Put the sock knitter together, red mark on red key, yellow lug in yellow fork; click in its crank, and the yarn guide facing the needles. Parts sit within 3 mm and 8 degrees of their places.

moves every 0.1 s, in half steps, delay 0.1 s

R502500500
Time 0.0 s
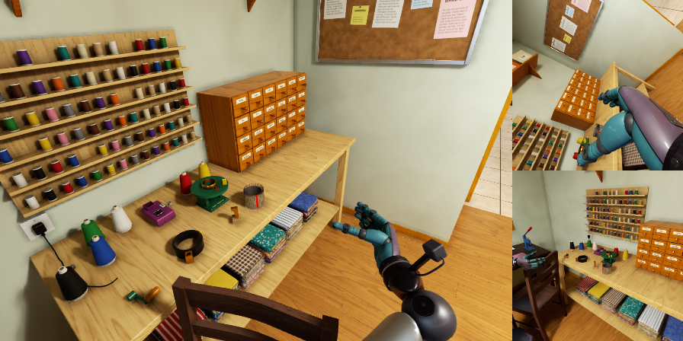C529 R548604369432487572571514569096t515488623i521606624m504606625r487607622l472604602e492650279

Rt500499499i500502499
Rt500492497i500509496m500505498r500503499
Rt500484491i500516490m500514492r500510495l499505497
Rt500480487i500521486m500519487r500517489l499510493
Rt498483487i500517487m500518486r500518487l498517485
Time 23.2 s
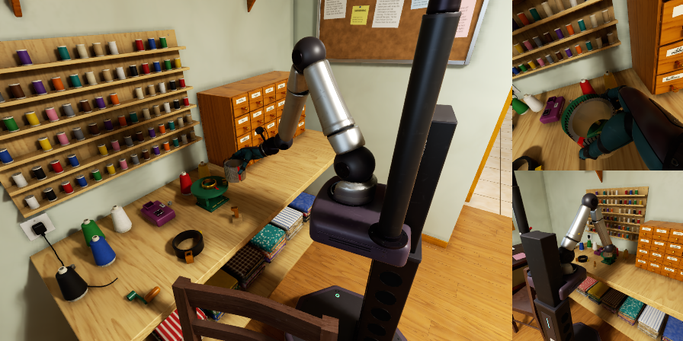C529 R463630491433560456446500584083t515496625i521594625m503594626r487592622l472589609e535524457

R366500522500458500500
R381502519502460500500
R400504517502464500500t500528502r501496500
R428514513502474500500
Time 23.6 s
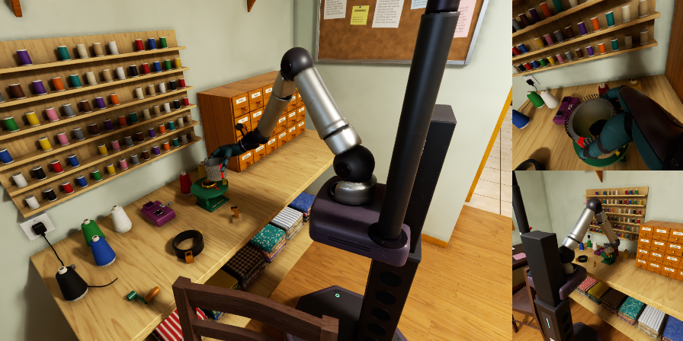C529 R441630494446560441427500568083t515496625i521594625m503594626r487592622l472589609e526533464

R456526507500484500500
R479528504
hold
hold
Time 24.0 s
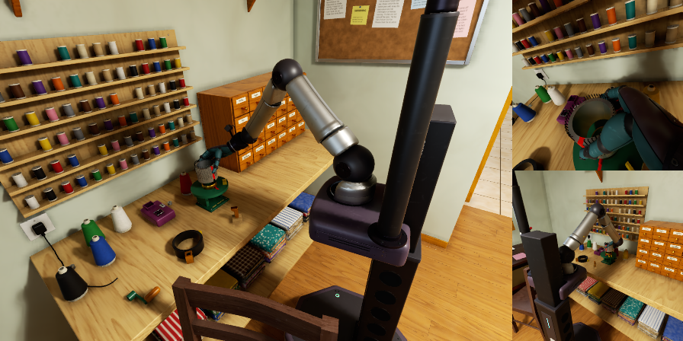C529 R435634495450560438422501563083t514496625i521594625m503594626r487592622l472589609e522539467

hold
hold
hold
R504502499500498502500
R507508497499496504500
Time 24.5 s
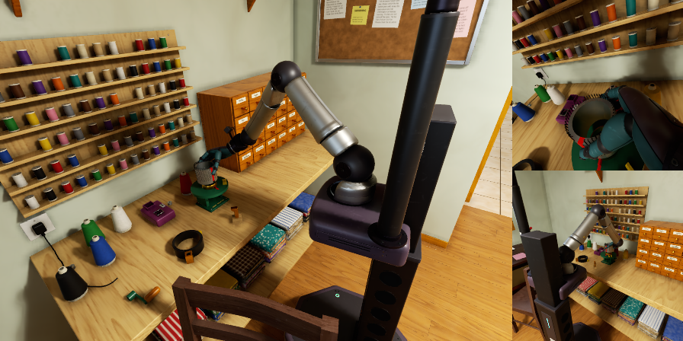C529 R435634495450560437422500563083t514496625i521594625m503594626r487592622l472589609e522539468

R509512498497496503500
R511514498497496503500
R509518498
R507522497
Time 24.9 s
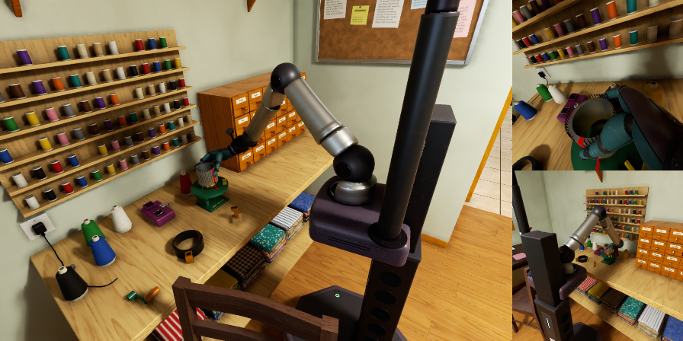C529 R436637495450558436421500561083t514496625i521594625m503594626r487592622l472589609e522541470

R503524497
R502524498t500527503i500484501
R502522498
R502518498
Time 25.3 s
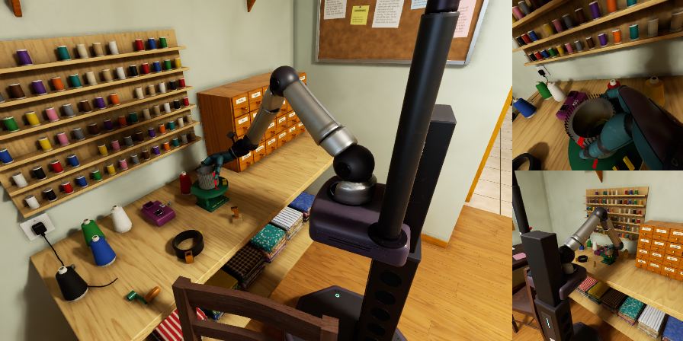C529 R436641494450558436421500561085t514495625i521595625m503594626r487592621l472589609e520544472

hold
R502504498t501527502
hold
hold
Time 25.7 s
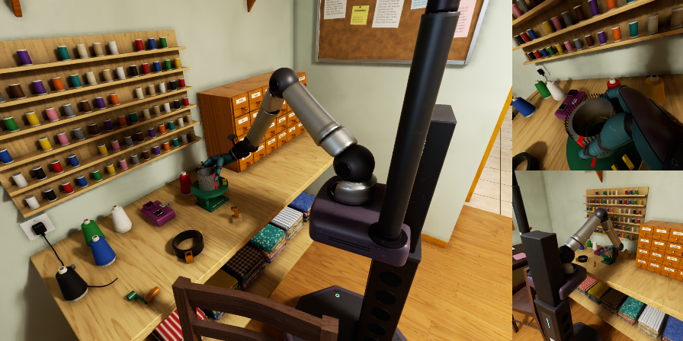C529 R436642494450558436421500561083t516496625i521595626m504594626r488592621l472589609e520545472

hold
Rt499519502i499487501m501488499r500497500
Rt500506501i500496500m500496500r500499500
Rt500499500i500501500m500501500r500501500l500501500
R502496500t500498500i500504500m500504500r500504500l500503499
R508486508t499497499i500505500m500505500r500506500l500505498
R515470518t499487493i500519493m500520494r500523495l500519490
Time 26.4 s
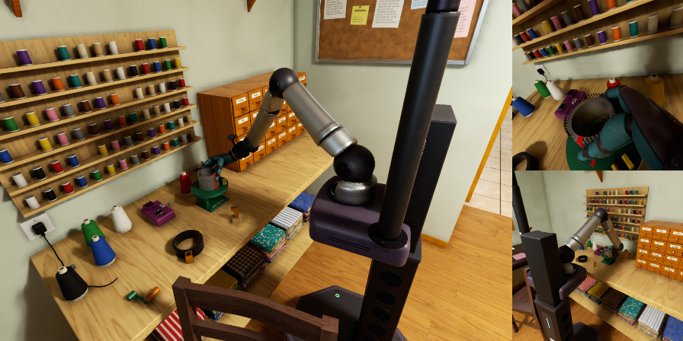C529 R437642495450558436421500561092t516492624i521599625m504598626r488595621l472591609e520545472

R528448533t504478487i500522490m500521492r500523493l500523486
R539428539t499485492i500516492m500516493r500517494
R540410521500500502500t499494497i500505497r500507496
R533402489501500504500l499506495
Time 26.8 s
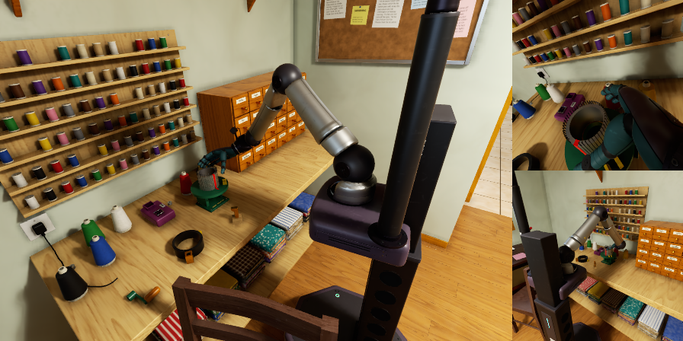C529 R441633500450558436421500561096t516474615i521618617m504618618r487618615l473611598e524540470

R517410440l499504497
R501428400501500506500l499504497
R487446372501500506500t500500499
R481462361501502506500
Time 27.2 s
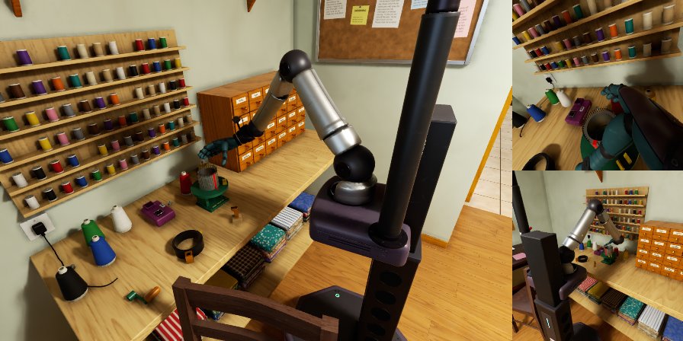C529 R442621488448557436421497561096t515476616i521618617m504618618r487619614l472615595e529529461

R480474355l500501499
R481488353501500504500
R481508353501500504500
R482528359501500506500
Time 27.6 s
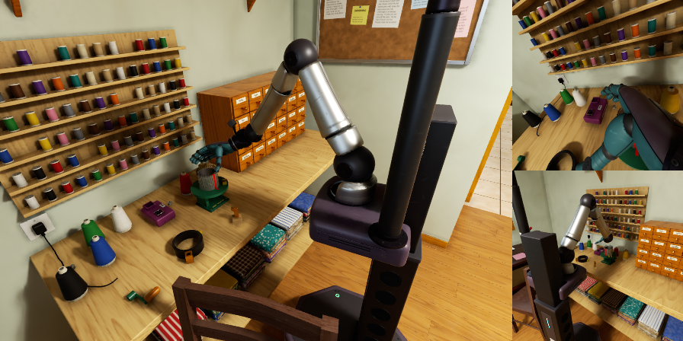C529 R439618466446556437422494562096t515476616i521618617m504618618r487619614l472614595e531523451

R483556371
R487582389501500504500
R490604406501500504500
R491614418501502504500
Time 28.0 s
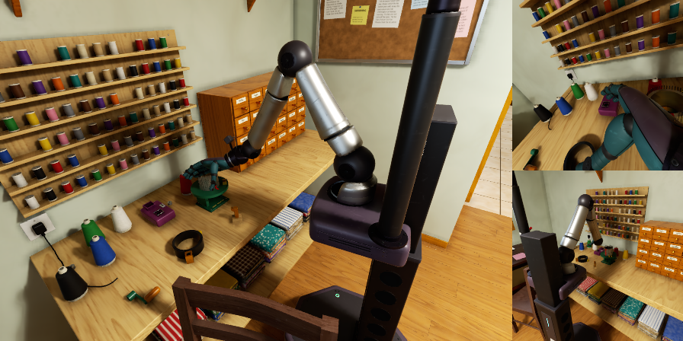C529 R436630446445555437422492562096t515476616i521618617m504618618r487619614l472614595e523526449

R493612431
R495602439502502502500
R497586450
R498568461502500502500
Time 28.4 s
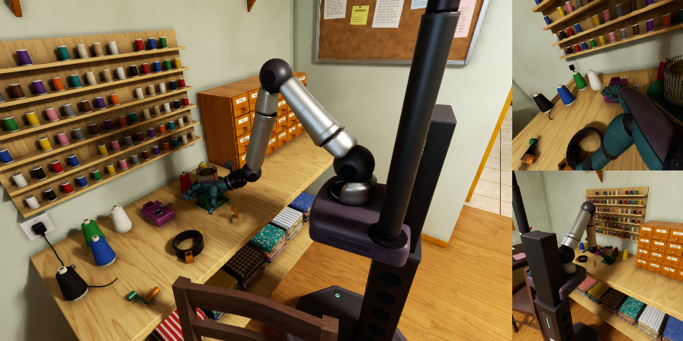C529 R434645438443554438422491562096t515476616i521618617m504618618r487619614l472614595e510538451

R500546473
hold
hold
hold
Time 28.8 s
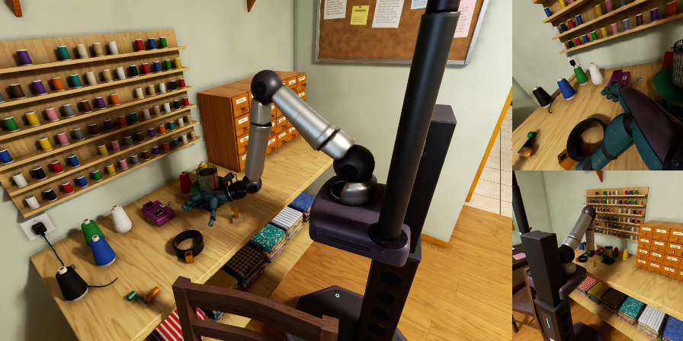C529 R434651434443554438422490562096t515476616i521618617m504618618r487619614l472614595e505543452

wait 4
R502498502
hold
hold
hold
Rt492500500i501499501m500496504r499496504l493502498
Rt492501501i503511494
Rt492501501i503511494r499498503
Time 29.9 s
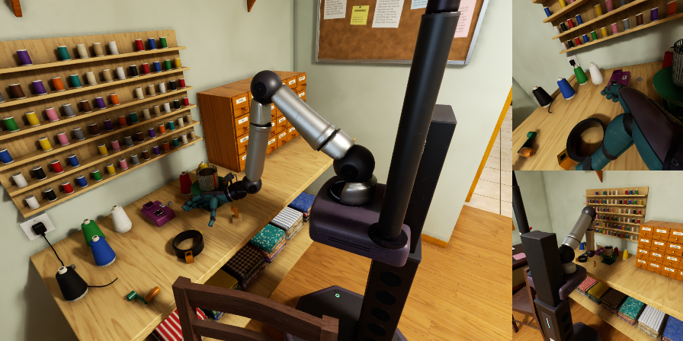C529 R434651434443554438422490562096t512476616i522618617m504617620r487617616l469614595e505543452

R502498500t492501500i503510493m500501501r499502500l498503497
Rt492500499i502510492m500503500r500504499
Ri501510492m500503500r500504499
Ri501509492m500503500l499503497
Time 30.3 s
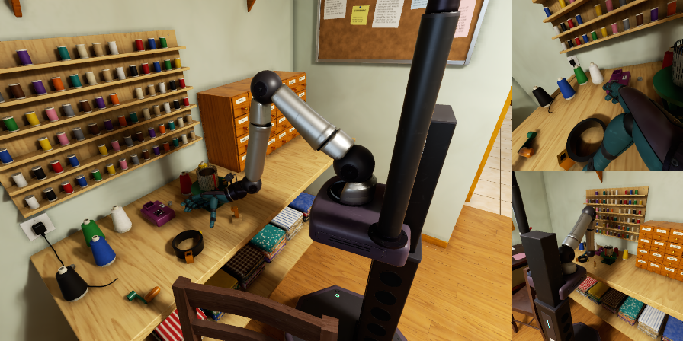C529 R434651435443554438422490562096t501477616i525633608m504617622r486619617l466614595e505543452

Rt499499499i501506494m500503500l499503497
Rt499498499m500503500
Rm500503500l499503497
Rm500503500l499503497
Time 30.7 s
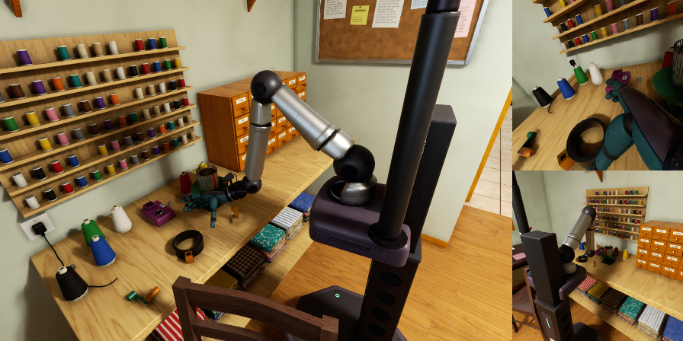C529 R434651435443554438422490562096t499476615i526641600m504622622r486621616l466616594e505543452

Rl499503497
Rl499503497
Rl499503497
R502500498l500501499
R496512491
R488528481500502500500
R480548471e456546484
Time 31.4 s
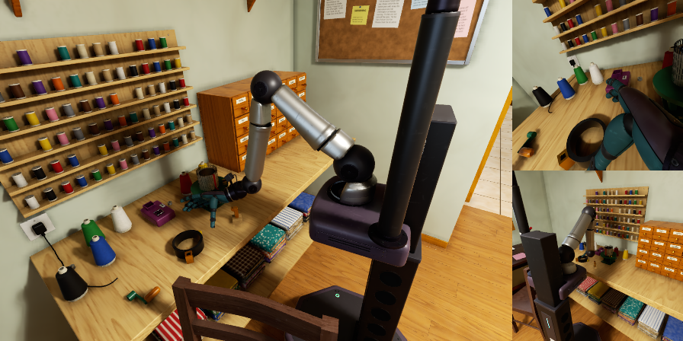C529 R434651434443554438422490562096t499476615i526641600m504624622r486621616l466617593e504544452

R473558463
R472564461
R472562461
R475558466
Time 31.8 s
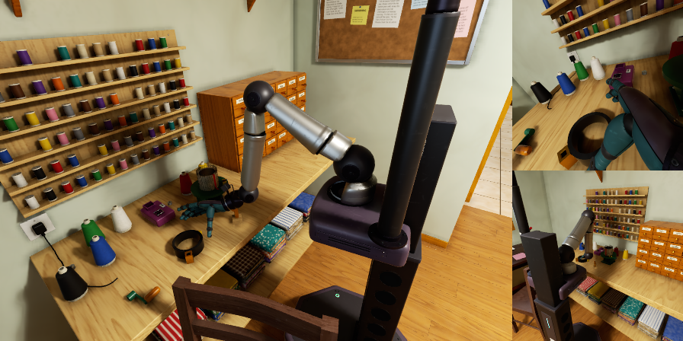C529 R429660429443554438423490563096t499476615i526641600m504624622r486621616l466617593e496553449

R478550469502500500500
R483540476
R488530481
R494518489
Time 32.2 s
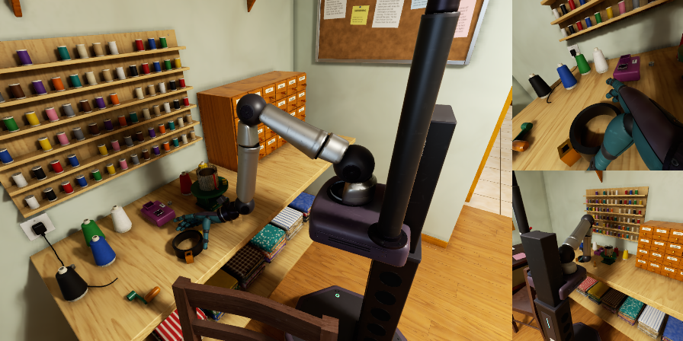C529 R425668424443554439423489563096t499476615i526641600m504624622r486621616l466617593e491560447

hold
hold
hold
hold
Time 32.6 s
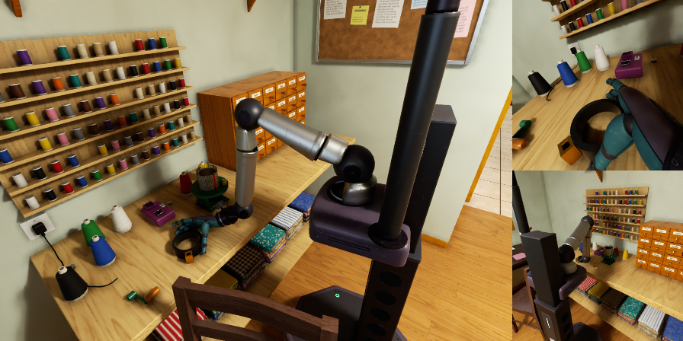C529 R425670423443555439423489563096t499476615i526641600m504624622r486621616l466617593e491562447

Rt501509505m500484504r501485505
Rt503520508m500476506r501479507
Rt505529508m500476505r500477507
Rt506534506m500494500r499476504
Rt504535505m500484501r499476503
